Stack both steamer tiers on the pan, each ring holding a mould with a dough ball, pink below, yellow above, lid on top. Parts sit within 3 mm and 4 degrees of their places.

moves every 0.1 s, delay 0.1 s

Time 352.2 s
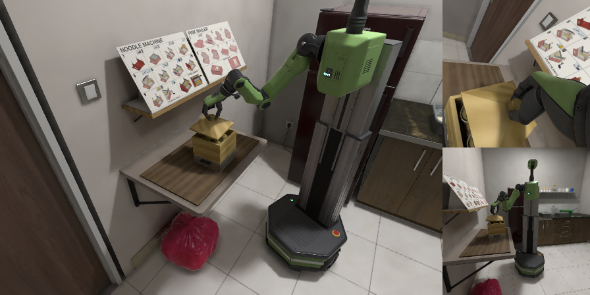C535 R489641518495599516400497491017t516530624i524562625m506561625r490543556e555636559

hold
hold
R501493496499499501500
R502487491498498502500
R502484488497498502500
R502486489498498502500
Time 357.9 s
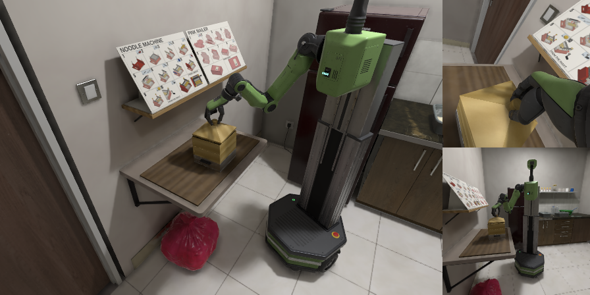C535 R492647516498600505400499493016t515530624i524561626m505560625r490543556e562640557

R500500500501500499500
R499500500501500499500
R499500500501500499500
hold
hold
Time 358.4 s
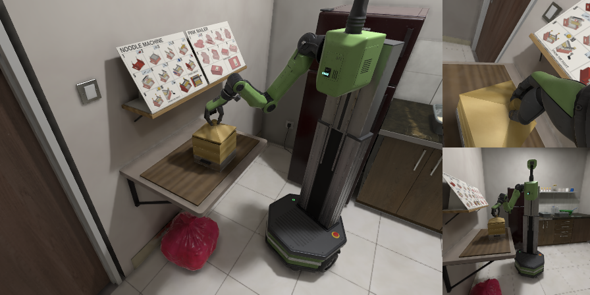C535 R491648516500600507400501493016t515530624i524561626m505560625r490543556e561640556

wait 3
R500500500
R500501500500501499500
R500502500
R500502500500500500500
R500502500
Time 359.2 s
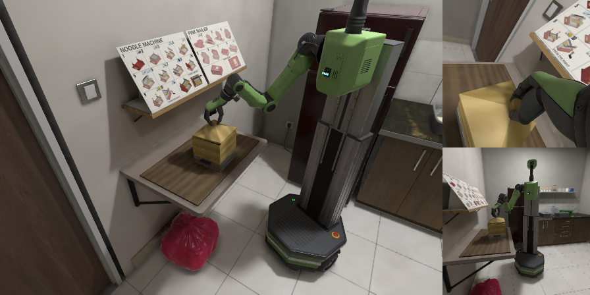C535 R491648516501600506400502494016t515530624i524561625m505560625r490543556e561640555

R500502500
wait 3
R500502500t501508498i499495498m500496498
Rt500501500i500500501m500500501
Rt500498500i500502500m500502500
Rt500497500i500503500m500503500
Rt500497500i500504500m500504500
Rt500494500i500510500m500509500r500499502
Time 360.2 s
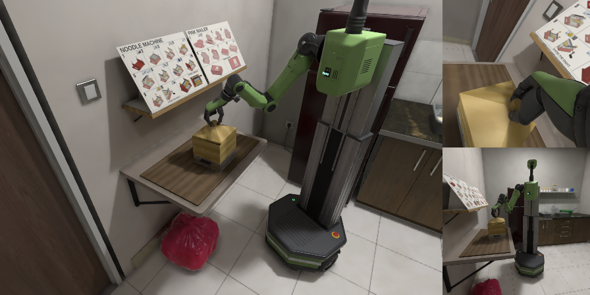C535 R491649516501600506400501494020t515528624i524562625m505562625r490543556e562640556

Rt500496500i500511500r500498506
Ri500511500m501505500r500497507
Ri500503500r500498506
R500500500i500499500r500500504
Ri500497500r500500503
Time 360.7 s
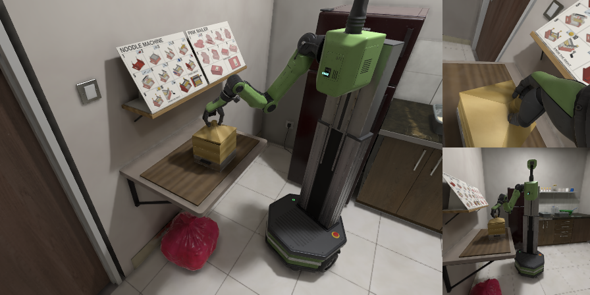C535 R491649516501600506400502494035t515523624i524574625m506571625r490540563e562640556

hold
hold
Rt500504500i500496500m500495500
Ri500496500
Rt500504500i500495500m500495500
Rt500504500i500495500m500495500
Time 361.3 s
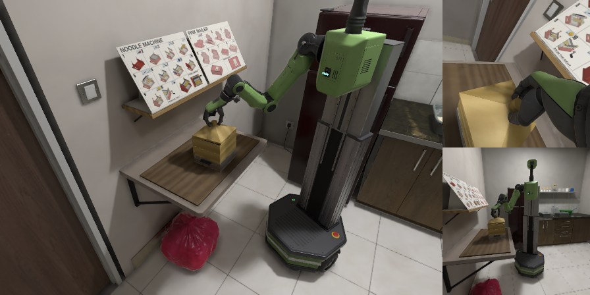C535 R491649516501600506400501494028t515525624i524569625m506567625r490540566e562640556

Rt500504500i500495500m500495500
Rt500504500i499494500m500495500
Rt500505500i499493500m500495500
Rt501500500i499492499m500497500
Ri500491499m500500499
Ri500490498m500501499
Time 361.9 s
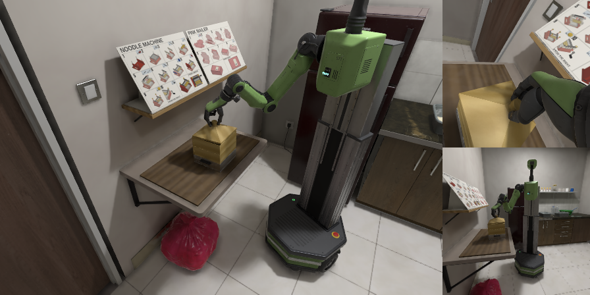C535 R491649516501600506400501494020t515527625i524565627m506560626r490540566e562640556

Ri499491499
Ri499491499
Ri499491499
Rt500506499i499494498m500499500
Rt501513497i498492497m500496499r500501499
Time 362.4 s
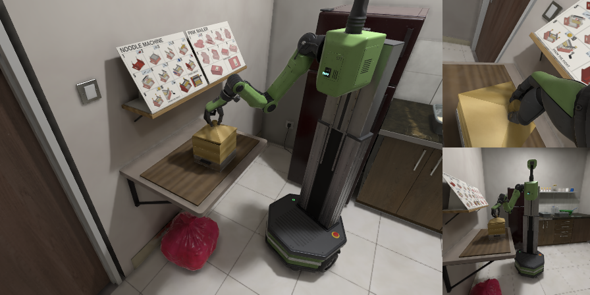C535 R491648516500600506400501494020t515525625i525558627m506561625r490540566e562640556

Rt501519495i497490496m500493498r500500497
Rt502520494i497489496m500493497
Rr500500497
Rr500500497
hold
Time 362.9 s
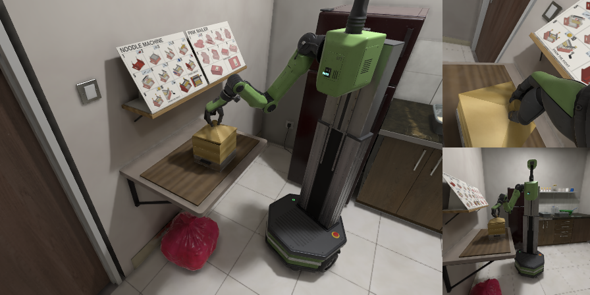C535 R491649516500600506400500494016t515528624i525558626m507559625r490540562e562640556

Rr500500497
R500499500
R500493500r500501497
R500490500
R501492500t502513497i497491497m499496498r500501498
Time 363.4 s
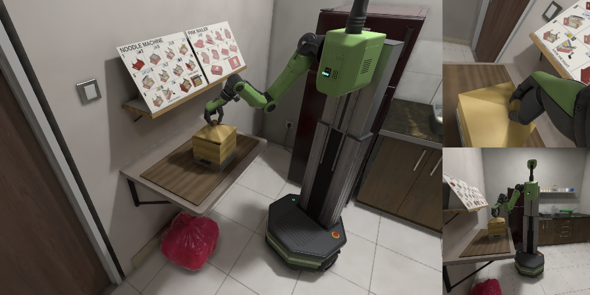C535 R491648516501600506400501494016t515528624i525558626m507560625r490541558e561640556

Rt502512497r500501499
Rr500501499
Rt503514496i498490496m500495497r500502499
Rt503516496i498489496m500494498
Rt503518495i497488495m500493497
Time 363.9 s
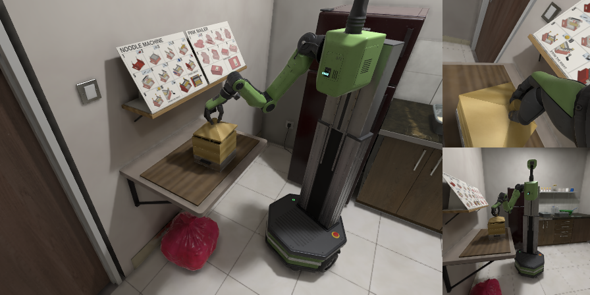C535 R491646516501600507400501494016t515528624i525558626m506560624r490543556e560639555

hold
hold
R501497500499500502500
R501495501498501505500
R502494502497501506500
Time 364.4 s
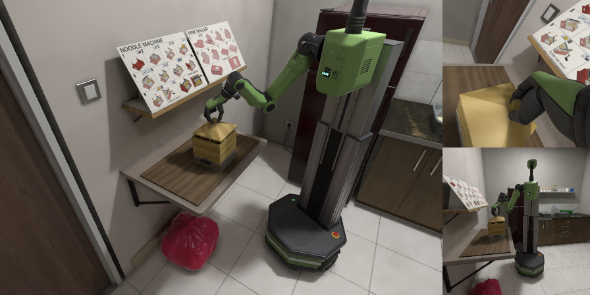C535 R491645516499600505400499494016t515528624i524558626m506559625r490543555e560639555

R503494502496501507500
R502494502496501507500
R502494502496500507500
R502494502497500506500
R502495502497500505500
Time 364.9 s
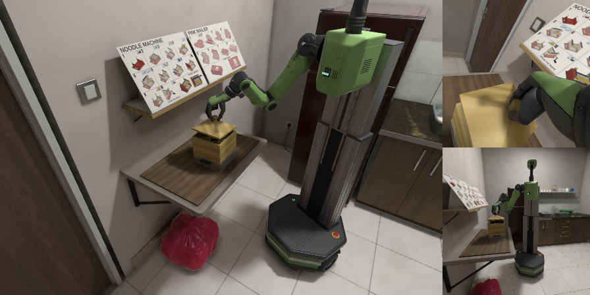C535 R492642517486599498401486496016t515528624i524558626m506559625r490543555e564641562

R502499501498500503500
R501504500498500502500
R501506500
R501506500
R501505500499500500500i498489496
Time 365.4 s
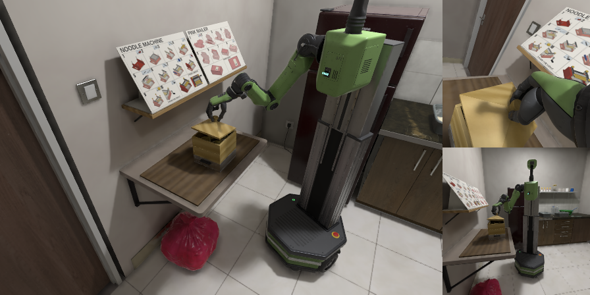C535 R492644517482598495402482496016t515528624i524558626m506559624r490543555e567642566

R501505500
R502504500
R502501500
R501500500501500499500
R500500499
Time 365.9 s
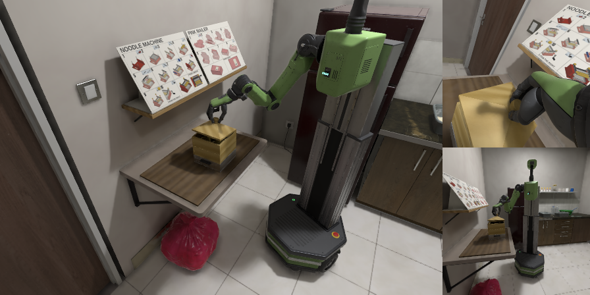C535 R493646518482598495402482496016t515528624i525558626m506560625r490543555e569642567

R499500499501500499500
R499500499501500499500
R500499499501500499500
R500499499501500499500
R499499499501500499500
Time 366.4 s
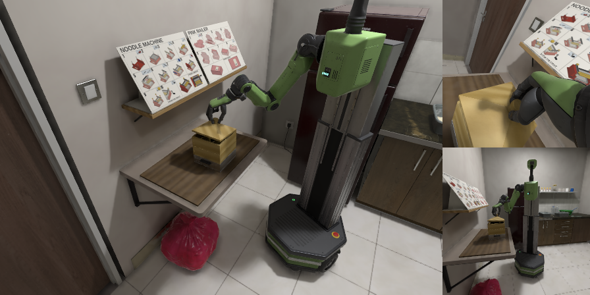C535 R492646517485599496401485496016t515528624i525558626m506560625r490543555e568642565

R499499499501500499500
R500499500501500499500
R500500500501500499500
R499500499501500498500
hold
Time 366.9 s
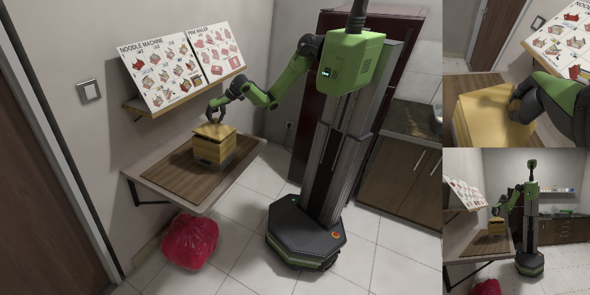C535 R492646517487599498401487495016t515528624i525558626m506560625r490543555e566642564

R499499499501500499500
R500499499501500499500
R500499499
R500500499501500499500
R499500499501500498500
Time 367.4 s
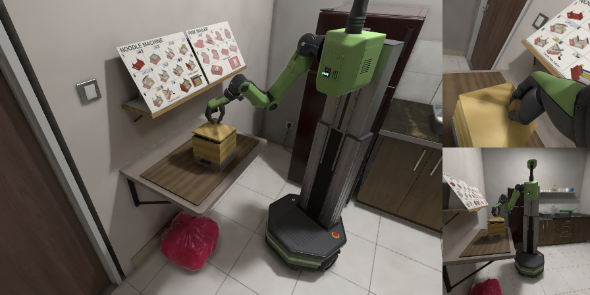C535 R491646517489599500401489495016t515528624i525558626m506560625r490543555e565641562

hold
R499499499501500499500
R500499499501500499500
hold
hold
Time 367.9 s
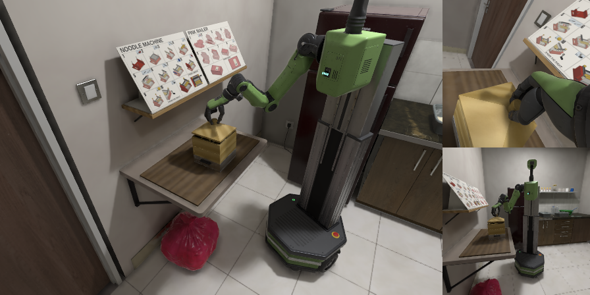C535 R491647516492600501400492495016t515528624i525558626m506560625r490543555e564641560

R500499500
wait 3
R500500499
R500501498499500499500
R501502498
R501502500500500500500
R500503501
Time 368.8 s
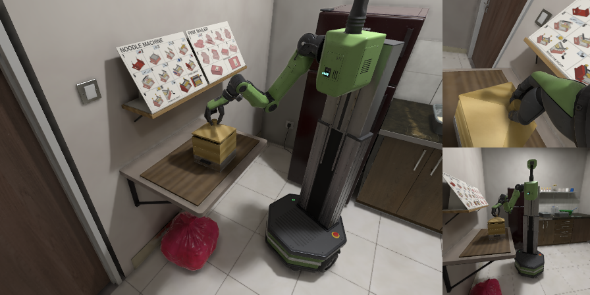C535 R491647516493600501400493495016t515528624i525558626m506560625r490543555e564641559

R500503500
R500502500
R501502499
hold
hold
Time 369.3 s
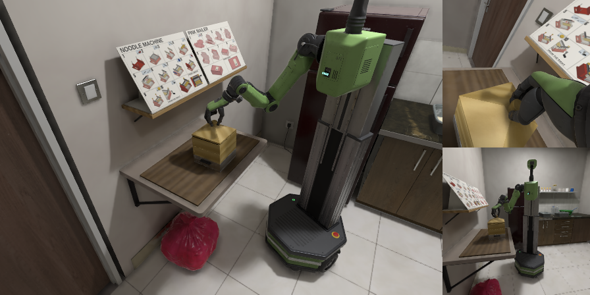C535 R491649516493600501400493495016t514528624i525558626m506560625r490543555e565641560

R500500500t504518495i497490497m499492496
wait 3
Rt502509498i499494498m500496498
Rt500499500i501500500m501500500
Rt500498500i500501500m500501500
Rt500497500i499503500m500503500
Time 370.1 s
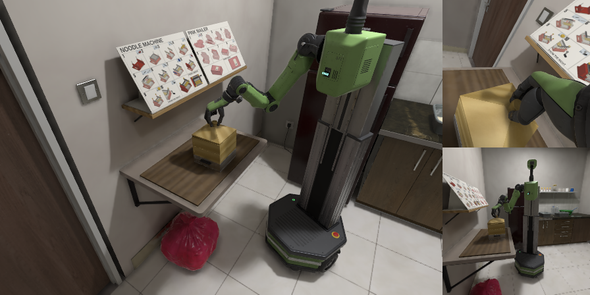C535 R491649516493600501400493495018t515527624i525559627m506561625r490543555e565642560

Rt500497500i499504500m499504500
Rt500493500i499512499m500508500r500499502
Ri500512499m500509500r500499505
Rt500498500i500508499m501506500r500499505
Rt500501500i500502499r500499505
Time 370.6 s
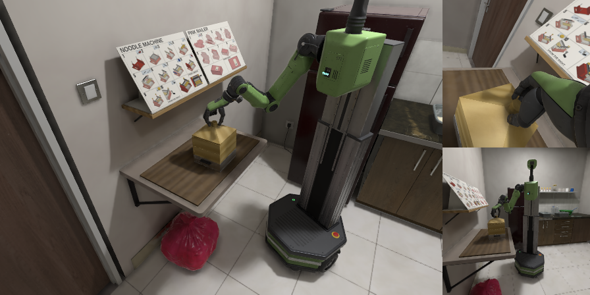C535 R491649516493600500400493495036t515520624i524572626m506570625r490542559e565642560

Rr500499505
Ri500499500r500499504
Rt500501500r500499503
Rr500499502
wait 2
R500493500t500491500i500508500m500509500
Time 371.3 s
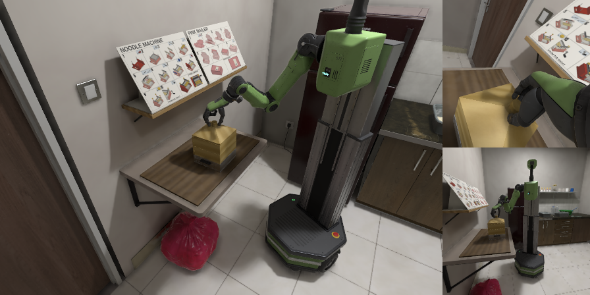C535 R491649516493600500400493495034t515522624i524572626m506571625r490540566e565642560

R501485500t500489500i500511500m500511500
R503480499500500501500
R507478498499500502500
R516476496498498504500i500501500
R525475495496497505500
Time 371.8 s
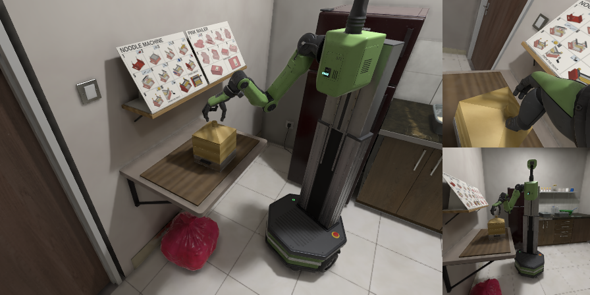C535 R492641516491600500401491495055t515512624i524582626m506582625r490540566e562640559

R530475494495496506500
R530476494495496506500
R524481495496497505500
R516487496497498503500
R508494497498499501500
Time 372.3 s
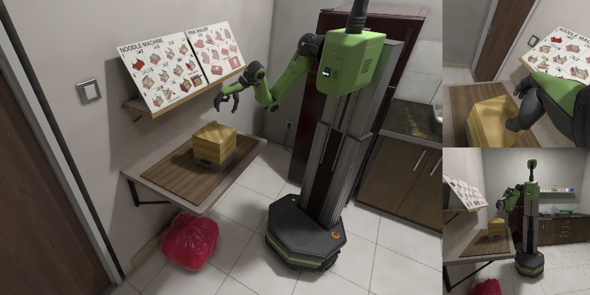C535 R506628513480598491403479490056t515511624i524582626m506582625r490540566e566642559

hold
hold
hold
hold
hold
